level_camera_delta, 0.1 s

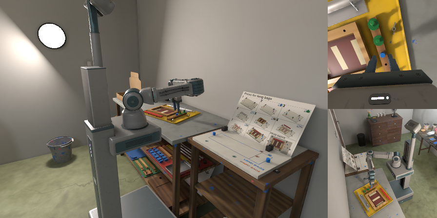R 104 448 1457, 13 99 10, 57 0 -82, 33. Base. Camera 522, 0 29 96, 100 1 0

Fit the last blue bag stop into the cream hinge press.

R500508500 B500500500
